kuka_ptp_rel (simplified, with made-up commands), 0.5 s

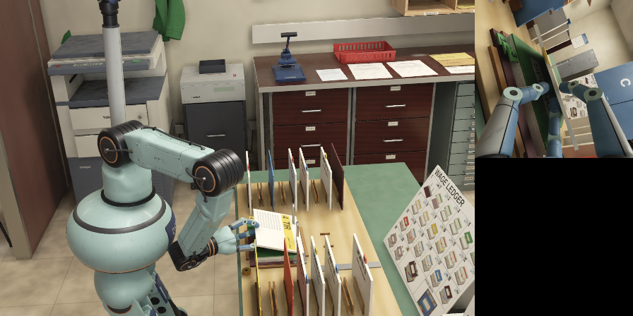R joints 43 79 131 -74 -99 23, 366 -38 77, 87 49 -6, 43 -68 59, 22, tips 0 -18 147, 15 9 147, -18 12 147. Torso joints 321. Base. Camera 309 -1528 1058, 1 90 -44, 100 -4 -5

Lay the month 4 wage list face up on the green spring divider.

PTP_REL {A1 6.46, A2 -1.18, A3 5.27, A4 -5.67, A5 2.87, A6 -4.69}
GRIP(26.3)
SET_thumb({thumb_x 0.0, thumb_y -1.2, thumb_z 0.0})
SET_index({index_x 1.6, index_y 0.8, index_z 0.0})
SET_middle({middle_x -1.1, middle_y -0.9, middle_z -0.6})
